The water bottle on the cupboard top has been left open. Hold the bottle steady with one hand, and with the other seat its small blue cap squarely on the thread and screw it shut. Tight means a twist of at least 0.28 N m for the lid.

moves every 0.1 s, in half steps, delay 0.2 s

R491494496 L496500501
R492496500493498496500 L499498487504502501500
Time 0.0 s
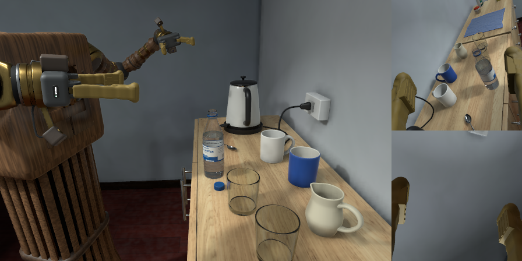C521 R470520361588513546454492589100e357500292 L484509489540516410409522464100e398537565

R492502511481494494500 L505504468512504500500
R490510527466486489500 L515510440522508501500
R490518539452478486500 L522516413532512503500
R492526549441472482500 L529520392540514502500
R494532556431468478500 L532524376546516503500
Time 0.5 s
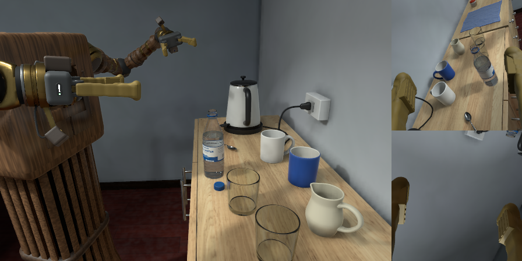C521 R469522365585515550449508586100e360496293 L487510481536526410408524470100e404529566

R498534561428466475500 L536526368551516502500
R497536563426466474500 L536528365551516502500
R498530551439472479500 L529524390542512503500
R495518532e559482518 L514514431
Re535520499
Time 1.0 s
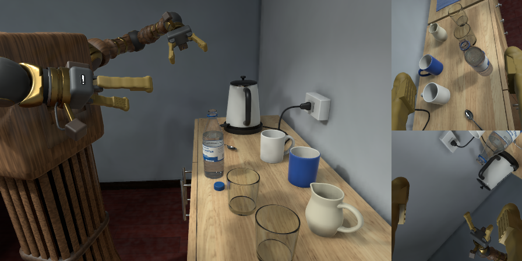C521 R470529376577529557438554557100e374482298 L495516456526555421405529490100e428495558

Re519544486
Re515548485
Re517550487
Re515546487
Re517544489 L496498501
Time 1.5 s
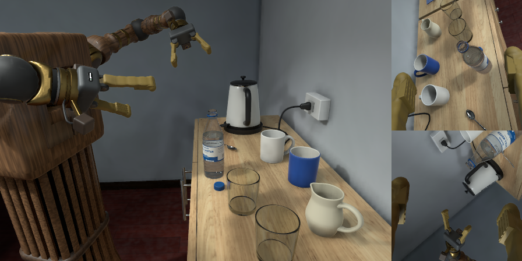C521 R470530378576531557437559551100e375487297 L496517452525559423405529492100e431490554

Re516542491
Re518542493
Re518544493
Re518544493
Re519544496
